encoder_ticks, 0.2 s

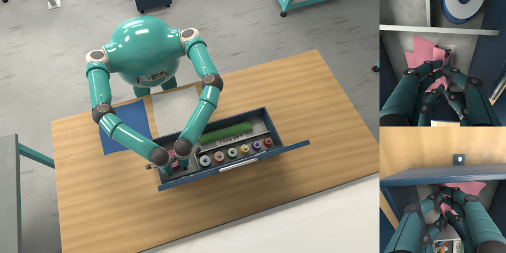R joints 130 33 -92 49 -68 87 41, 642 -35 51, -4 6 -100, -100 -2 4, 0, tips 0 -7 147, 12 5 147, -12 7 149. L joints 132 35 -96 55 -65 83 46, 634 33 51, -3 -6 -100, 100 1 -3, 0, tips 0 10 146, 12 -8 147, -12 -5 148. Torso joints 343. Base. Camera 932 10 1180, -38 9 -92, 27 96 -2
3523,2424,1007,2607,1277,3040,2516,0,0,-7,147,12,5,147,-12,7,149,3548,2449,958,2671,1312,2997,2568,0,0,10,146,12,-8,147,-12,-5,148,343,0,0,2048

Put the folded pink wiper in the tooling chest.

3518,2421,1006,2603,1274,3034,2514,0,0,10,138,12,-7,142,-12,-8,142,3542,2446,957,2667,1310,2992,2565,0,0,-7,139,12,2,142,-12,8,142,343,0,0,2048
